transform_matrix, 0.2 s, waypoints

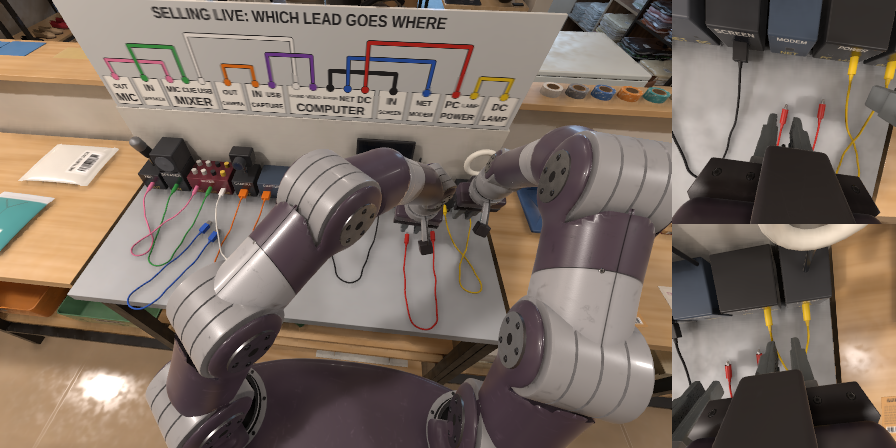R 535 -254 76, 34 2 -94, 5 -100 0, 21. L 484 -124 68, 33 -3 -94, -7 -100 0, 21. Base. Camera 17 7 652, 61 7 -79, 11 -99 0
right matrix: 0.938 0.046 0.343 0.535 0.042 -0.999 0.018 -0.254 0.343 -0.002 -0.939 0.076; gripper: 0.021
left matrix: 0.940 -0.075 0.334 0.484 -0.070 -0.997 -0.026 -0.124 0.335 0.001 -0.942 0.068; gripper: 0.021
base: 0.000 0.000 0.000

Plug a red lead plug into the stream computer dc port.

right matrix: 0.938 0.046 0.342 0.536 0.042 -0.999 0.019 -0.254 0.343 -0.003 -0.939 0.076
left matrix: 0.935 -0.101 0.340 0.484 -0.095 -0.995 -0.033 -0.125 0.342 -0.001 -0.940 0.041
